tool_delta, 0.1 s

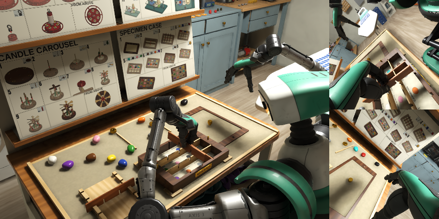R 316 523 1112, -2 100 1, -72 -2 69, 96, tips 15 -12 123, 21 106 124, 4 106 125, -13 107 122, -28 104 102. L 79 617 827, -4 100 5, -75 0 -66, 0, tips 15 -40 125, 23 -55 125, 7 -54 126, -11 -42 56, -22 -41 51. Base. Camera 709, 0 50 87, 100 -1 0

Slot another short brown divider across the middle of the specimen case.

R500500500t500500500i500500500m500500500r500500500l500500500 L499499501501499502501t501485495i499507497m499509496r500500500l500500500
